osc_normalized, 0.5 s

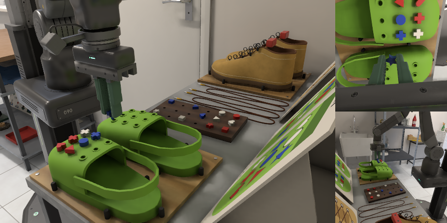R 504 -117 137, 0 1 -100, -98 -18 0, 18. Camera 926 -365 365, -65 61 -45, 70 72 -4

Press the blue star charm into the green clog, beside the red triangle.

[0.158, -0.487, -0.069, 0.001, 0.002, -0.034, 1.00]
